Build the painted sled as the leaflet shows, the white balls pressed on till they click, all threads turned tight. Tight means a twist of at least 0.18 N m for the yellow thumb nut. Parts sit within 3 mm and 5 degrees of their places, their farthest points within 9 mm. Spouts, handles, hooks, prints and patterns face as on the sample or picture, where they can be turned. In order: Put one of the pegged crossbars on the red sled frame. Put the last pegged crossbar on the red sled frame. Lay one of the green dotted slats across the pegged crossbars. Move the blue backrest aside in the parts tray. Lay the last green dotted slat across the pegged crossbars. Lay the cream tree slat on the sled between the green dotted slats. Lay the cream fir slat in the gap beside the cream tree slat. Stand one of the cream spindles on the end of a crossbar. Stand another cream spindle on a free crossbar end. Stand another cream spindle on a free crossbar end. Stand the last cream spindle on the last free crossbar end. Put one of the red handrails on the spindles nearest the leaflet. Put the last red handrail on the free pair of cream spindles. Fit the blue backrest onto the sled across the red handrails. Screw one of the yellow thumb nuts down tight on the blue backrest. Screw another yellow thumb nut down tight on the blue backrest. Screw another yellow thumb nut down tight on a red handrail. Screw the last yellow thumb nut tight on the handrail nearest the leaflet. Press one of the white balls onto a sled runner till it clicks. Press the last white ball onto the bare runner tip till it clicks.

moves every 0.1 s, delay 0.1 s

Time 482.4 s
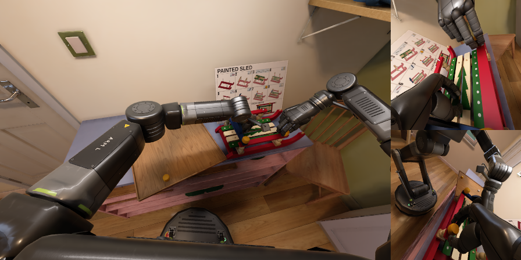C551 R596611338500600500402500480026t515526624i524568625m506567626r490540566l478539559e623567271 L557625350500600500427500432016t514469624i523439625m507438625r490460566l479461560e462569313 E503549

R500500500500545500500t500503500 Lt503508503i501498501
R500499500500547500500t500505500
R499499500500547500500t500501500
R499499501500546500500t501511497i500495499m500495499r500500499l500500499 Li500501500
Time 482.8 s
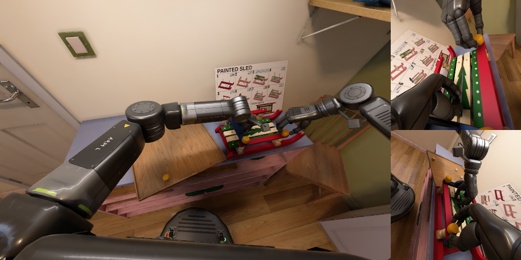C551 R596611338500600499408501539025t515529625i524570625m506567625r490540566l478539559e630565257 L556625350500600500427500432016t515468624i524437626m506438625r490460566l479461560e462569314 E503549

R499500501500545500500t503522492i499489498m499490497r500500497l500500497 Lt502510502
R499500501501544500500t505531487i498485496m499486495l501500497 Lt502511502
R498500501501542500500t505529488r500500497
R498500502500541500500t505529488i498485496m500487495r500500497l501501498
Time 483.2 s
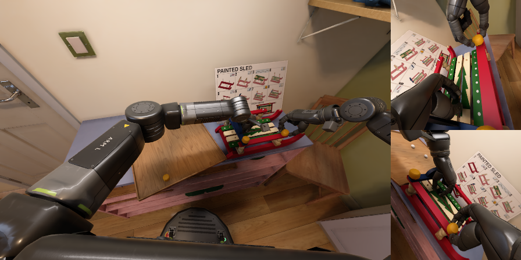C551 R596611338501600499450501587019t514532624i524568625m506565624r490540564l478539557e634560246 L556625350500600500427500432015t515467624i524437626m506438625r490460566l479461560e462569314 E503549

R498500502500542500500l501501498e500497502
R498500503500544500500r500500497l500500498 Lt503512502
R499500503500546500500r500500497l500500498
R499500503500548500500
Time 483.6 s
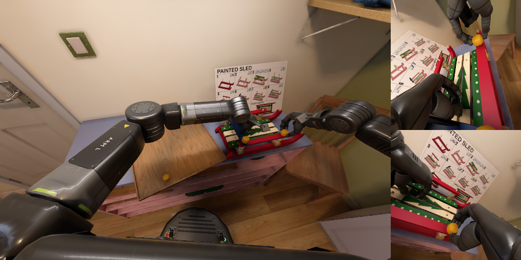C551 R596611338500600499507501600019t513532624i524567625m507564625r490540561l479540554e634559246 L556625350500600500427500432015t514467624i524438626m507438625r490460566l479461560e462569314 E503549

R499500504500548499500m499488495r500501497l500501498
R500500504500547499500
R500500504500537499500 Lt503512502
R501499503500520499500i498488496r499501499l500501499
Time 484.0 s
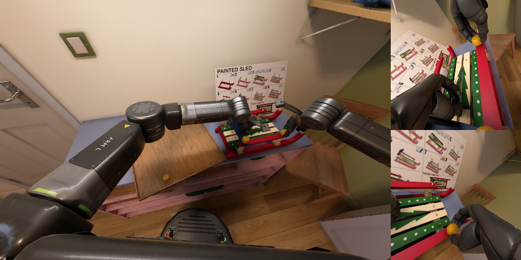C551 R596611338499600500568501574019t512531624i524566625m506563624r490541557l479541552e629566259 L556625350500600500427500432015t514467624i524438626m506438625r490460566l479461560e462569314 E503549

Lt503513502
hold
Rt508531487r500501499
R499500501500500500500
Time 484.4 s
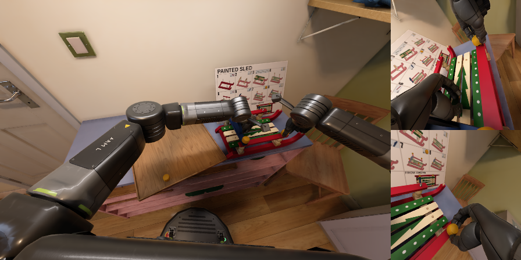C551 R596611338499600500579500561019t512531624i524566625m506563624r490542557l478542551e627568263 L557625350499600500427499432016t514468624i524438626m506438625r490460566l479461560e463569314 E503549

hold
R500500502
hold
R499500501
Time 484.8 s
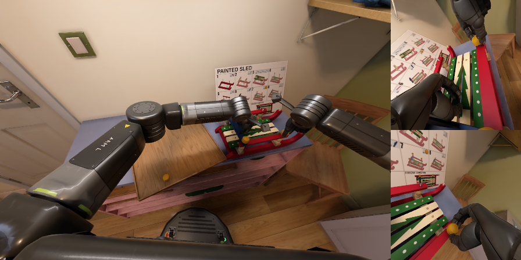C551 R596611338499600501579501561019t513531624i524567625m506564625r490542556l478542551e627568262 L556625350499600500427499432016t514468624i524438626m506438625r490460566l479461560e462569314 E503549

Lm500500501
Ri498486496
hold
hold
Lt503511503
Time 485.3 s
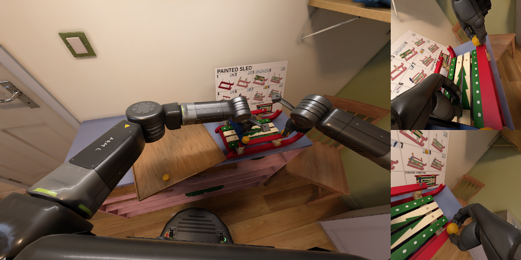C551 R595611337499600501579500561019t513532624i524567625m506564625r490542556l478542551e627568262 L556625350500600500427500432016t514469624i524438626m506439625r490460566l479461560e462569314 E503549

Lm500499501
Lm500498501
hold
R500500502t503517495i499491498m500493498
R501500504499498499500t500502500i500499500m500499500
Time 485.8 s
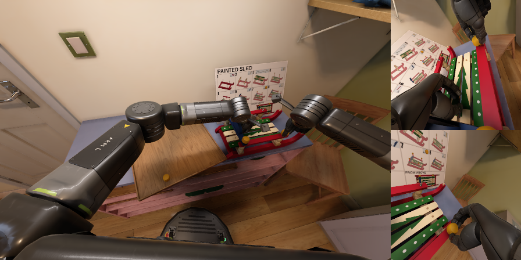C551 R596611337499600501579500561019t514532624i524567625m506564625r490542556l478542551e628568262 L556625350500600500427500432015t515468624i524438626m506438625r490460566l479461560e462569314 E503549

R502500505499493499500t500499500i500501500m500501500
R501500504500487499500t500499500i500502500m500502500
R501501503500475500500t501500499i500503500m500503500 Lt503512502
R500501502500457500500t501500499i500504500m500503500 Lm499499500
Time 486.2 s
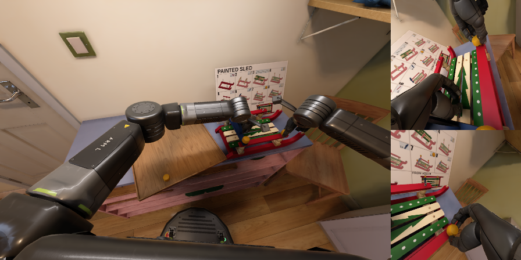C551 R596611338500600500570500571025t513527625i524568625m506565625r490542556l478542551e629567261 L557625350500600500427500432015t515468624i524438626m506438625r490460566l479461560e462569314 E503549

R501501501500447500500t501496499i500504500m500504500r500498502l500499501
R501500500500448500500t501496500i500501500r500498506l500500503 Lt503512502
R500499501500452500500i500499500r500500505l500499504 Lm500499500
R499498501501455501500t501499500m500501500r500500504l501497504
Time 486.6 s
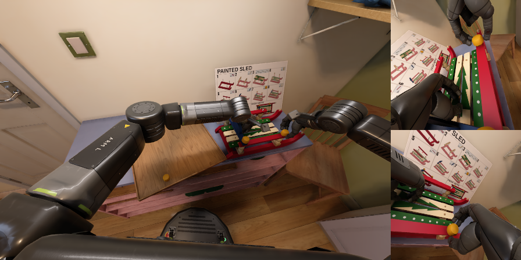C551 R596612338500600499508501600033t514523624i524572625m506569625r490540560l478541553e633561248 L556625350500600500427500432016t514468624i524438626m506437625r490460566l479461560e462569314 E503549

R500499501501458501500r500500502l501498505
R500499502501459501500r500500502 Lm501499500
R500500502500458500500r500500502
R499500501500456500500r500500502l500500502
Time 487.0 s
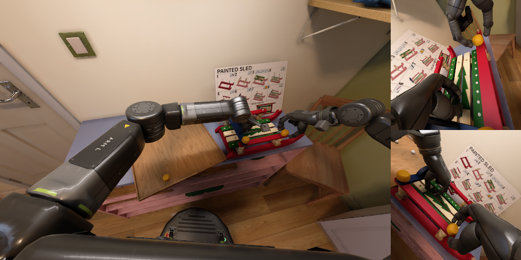C551 R596611338500600500450500587032t515523624i524570625m506570625r490541563l479539558e634560245 L556625350500600500427500432016t515468624i524438626m506437625r490460566l479461560e462569314 E503549

R499500501500454500500r500500502e493509526
R499500501500449500500 Lm500500501
R499500501500443500500r500499501 Lt504512502m500501501
R499500501500440500500r500499501
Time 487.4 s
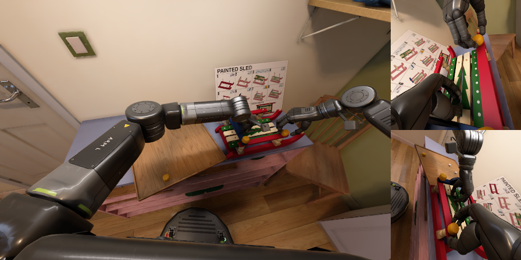C551 R596611338500600500406501535033t515523624i524570625m506570625r490541565l478539560e631564255 L556625350500600500427500432016t515468624i524438626m507437625r490460566l479461560e462569314 E503549

R498499501500442500500
R499499501500463500500 Li499500500
Lt504510503
hold
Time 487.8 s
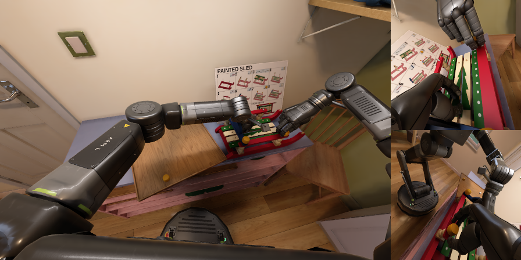C551 R596611338499600500404499471033t515523624i524570625m506570625r490540566l478539560e622568273 L557625349500600500427500432017t515469624i524438626m506438625r490460566l479461560e462569313 E503549

hold
Lt504510502i500499499
R499500501t500504500i500495500m500496500
R499500501500501500500
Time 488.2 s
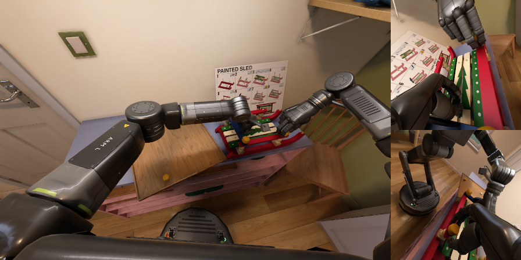C551 R596611338500600500404500471032t515523624i524570625m506570625r490540566l478539560e621568274 L556625350500600500427500432016t515468624i523438625m507438626r490460566l479461560e462569314 E503549

R499500501500505500500i500495500m500496500 Lt503510502
R500500501500510500500t500503500i500499500m500501500e506496492 Li500500501m499500500
R500500500500520500500t500503501m500501500
R500500501500533499500
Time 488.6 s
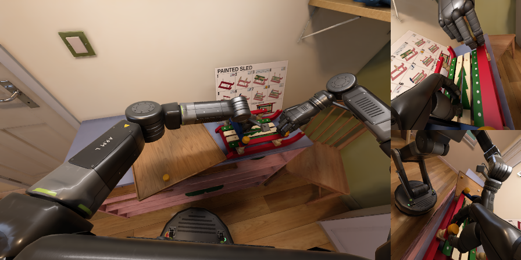C551 R596611338500600500402500480025t515527624i524567626m506568625r490540566l478539560e623567272 L557625350500600500427500432016t515468624i524437625m506438625r490460566l479461560e462569313 E503549

R500500500500543500500t500504500
R500499500500546500500t501509497i499493498m500495498r500500499l500500499 Lm500499500
R500499501500546500500t502519494i498488497m500490497r500500497l501500497 Li500501500
R499499502500546500500t503528488i497482494m500485494 Lm501500500
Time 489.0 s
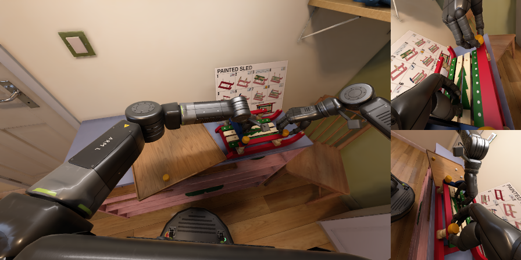C551 R596611338501600500408501539022t515530624i524567626m506568625r490540565l478539559e629565258 L556625350500600500427500432016t515469624i524437626m506438625r490460566l479461560e462569314 E503549

R499499502501546501500r500500497
R500499501501544501500t503529488i497482494m499487495r500500497l501500497
R500499502500542500500t502521493i498486496m499491497
R500499502500542500500t502522492i498485496m499490497r500500497
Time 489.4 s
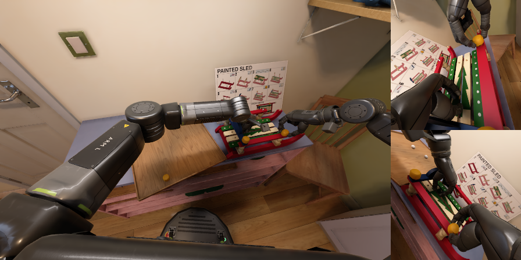C551 R596612338500600500449500586020t515531624i524566625m506566625r490540561l479539556e634560246 L556625350500600500427500432016t515469624i524437626m507438625r490460566l479461560e462569314 E503549

R500499502500542500500t502525490i497483495m500489496r500500497l500500498 Li500501499
R500499502500544500500t503529488i497483494m500488495l500500498 Lt502509502
R500499503500546500500t502526490i497484495m500489495r500501498l500501498e496504517
R501499503500547500500t503527489i497483494m499488495r500501498
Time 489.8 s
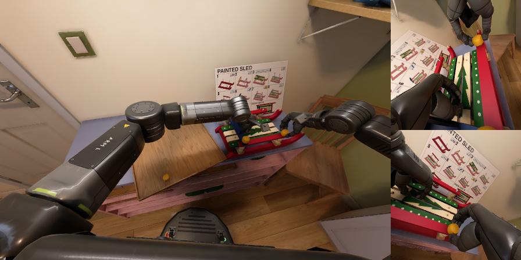C551 R596611338500600500508500600020t515530624i524565626m506565625r490540558l479539553e634560245 L556625350500600500427500432015t515468624i524439625m507438625r490460566l479461560e462569314 E503549

R501499503500547499500t504529488l500501499 Li500499501
R501499502500547499500r499501499l500501499
R502499502500545499500m500488495 Lt502510502m499500500
R503499502499530499500
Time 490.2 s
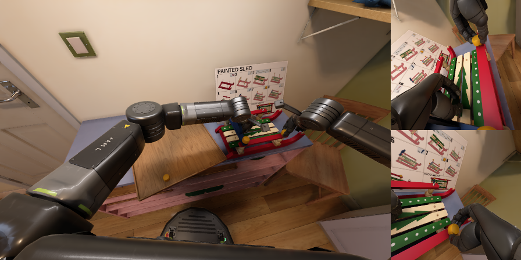C551 R596612338499600501567500574020t513530624i524564625m505565625r490541557l479541552e630565256 L557625350500600500427500432015t515468624i524438625m507438625r490460566l479461560e462569314 E503549

Rt506530488r500502499l500501499
hold
hold
R500500500500500500500t508531488
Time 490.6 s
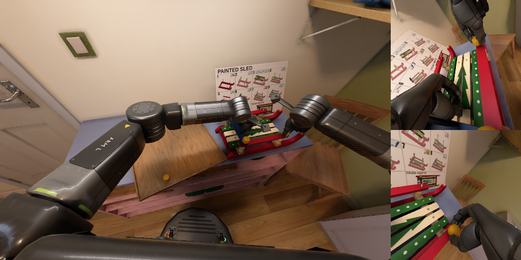C551 R596612338500600500579500561020t512529624i524563625m506565625r490543556l478542551e628568263 L557625350500600500427500432015t515468624i524438626m506438625r490460566l479461560e463569313 E503549

Lm501499500
Lt502511502
hold
R499500501500500500500t509531487i497486495
Li500499500
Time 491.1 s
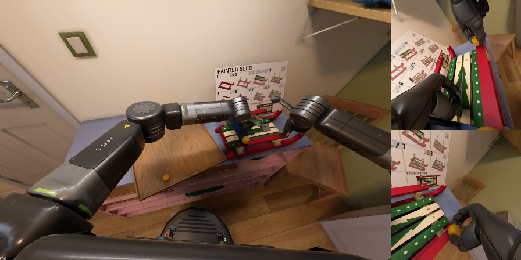C551 R595612338499600501579500562020t512530624i524563625m506565625r490543556l478542551e628568262 L557625350500600500427500432016t515468624i524438626m507437625r490460566l479461560e463569313 E503549

hold
Lt502510502m500500501
R500499501t507522493i498489497m500490496
R502499501499499499500t502506499i499497499m500497499
R504499501499497499500t500499500i500501500m500501500
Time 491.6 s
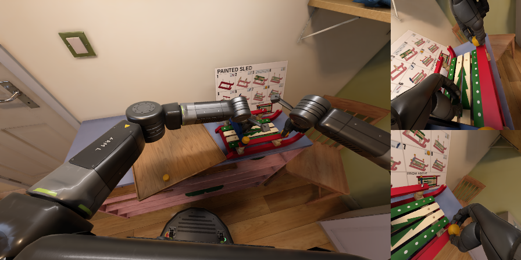C551 R595612338499600501578500562020t512530624i524564625m506566625r490543556l478542551e627568262 L557625350500600500427500432016t515469624i524438625m507438625r490460566l479461560e462569313 E503549

R503499501499490499500t500499500
R503499500499481500500t500500499i500502500m500502500 Li501499500
R501500500499466500500t499500499i500503500m500503500
R500500500500454500500t499497499i500505500m500505500r500499502l500499501
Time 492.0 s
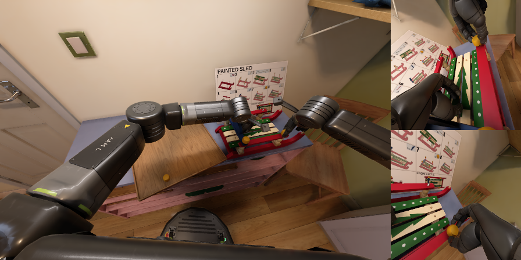C551 R596611338500600500565500576026t513525624i524566625m506567625r490543556l478542551e629566259 L557625350500600500427500432016t515469624i524437625m507438625r490460566l479461560e463569313 E503549

R500500500500449500500t501497500m500503500r500499504l500498504 Li500501500
R499500501500451501500l500499503 Li499501500
R499500501501453501500t502499500r500499506l501499505 Lt502509502m499499501
R499499501501456501500t501500500
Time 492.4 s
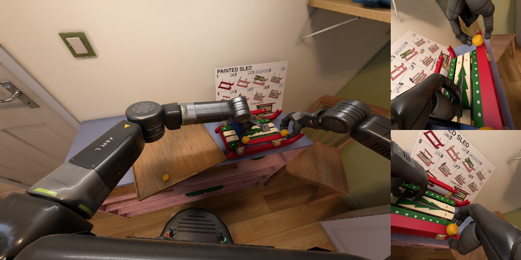C551 R596612338500600499501501600033t514522624i524570625m506571625r490542560l478540554e633561247 L556625350500600500427500432016t515469624i524438625m506438625r490460566l479461560e462569314 E503549

R499499502501459501500i499500500r500499505l500500503
R499499502500460500500r500499503l500500502
R499500502500460500500r500500502l500500502
R499499501501470501500r500500501 Lm501499501
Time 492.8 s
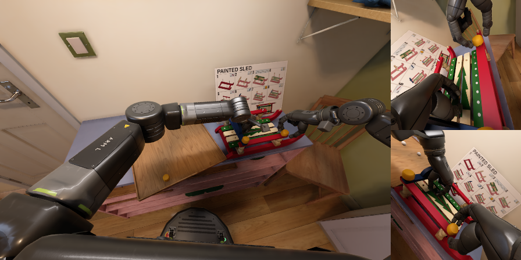C551 R596611338501600499445501583033t514523624i523570625m506571625r490540565l478540558e634560246 L556625350500600500427500432016t514469624i523438625m506438625r490460566l479461560e462569314 E503549

R499499501501486501500t501501500
hold
Rl501499501
Lt502508502
Rt500503500i500496500m500497500
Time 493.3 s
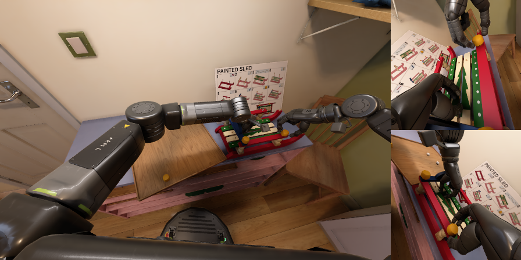C551 R596611338500600500430499571032t515523624i523570625m506571625r490540566l479539560e633562248 L556625350500600500427500432016t515469624i524438625m506438625r490460566l479461560e462569314 E503549

Rt500504500i500495500m500496500 Lm500498500
Ri500495500m500496500
Rt500503500i501500500m500496500
R500501501500501499500t500503500m500496500 Lm500499501
R500501501500502499500m500496500
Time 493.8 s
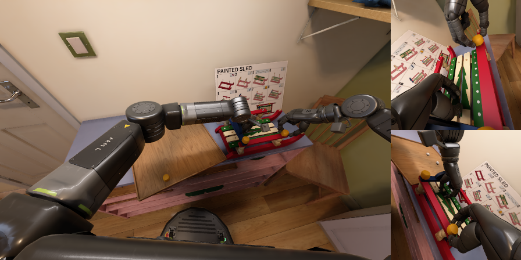C551 R596611338500600500430499571025t515527624i524567626m506566625r490540566l479539560e633562248 L556625350500600500427500432016t515468624i523438625m506437625r490460566l479461560e462569314 E503549

R500500501499504500500t500501500i499497500m500499500
R499500501499508500500t501515496i498490498m500493497r500500498l500501498
R499500501500512500500t503529489i497483495m500486493r500500497l500500497
R500500500500517500500t505536483i497481493m499482491
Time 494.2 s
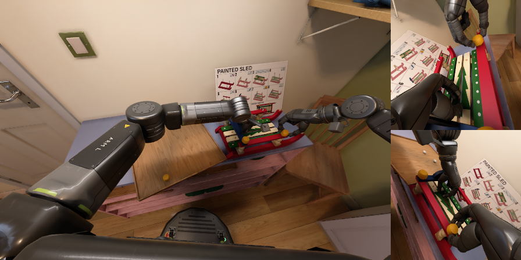C551 R596611338500600500435500576022t515529624i524567626m506565625r490540566l479539559e633561248 L556625350500600500427500432016t515468624i523438625m506437625r490460566l479461560e462569314 E503549

R500500501500520500500t506535484r500500497l501500497
R500500501500522500500t507535484i497480493m499481492r500500497
R500500502500522500500l501501498
R500500502500523500500t509534484r500500497l500500498
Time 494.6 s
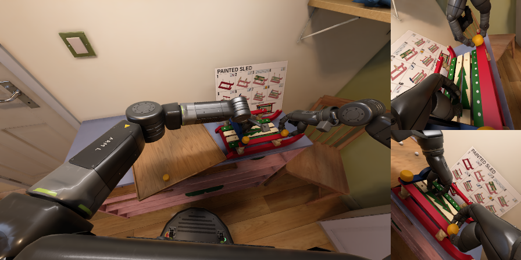C551 R596611338500600500457500590018t511531623i523565625m505564625r490540562l479539556e634560245 L556625350500600500427500432016t515468624i523438625m506437625r490460566l479461560e462569314 E503549

R501500502500521500500t510535484m500481491l500500498
R501500502500516499500
R501500502500511499500t512535483r500501498l500501498
R501500501499508500500e500496502 Lt503509502
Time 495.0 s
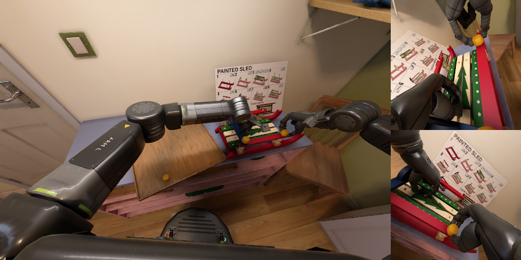C551 R596611338500600500483500599018t510531623i524564625m507564625r490540559l479540553e634560244 L557625350500600500427500432016t515468624i523438625m506437625r490460566l479461560e462569314 E503549

R501500501499508500500
R501500502500508500500t514536483i497482493m497480490r499501498l500501499 Lm500500501
R501500501500508500500
R501500501500508499500
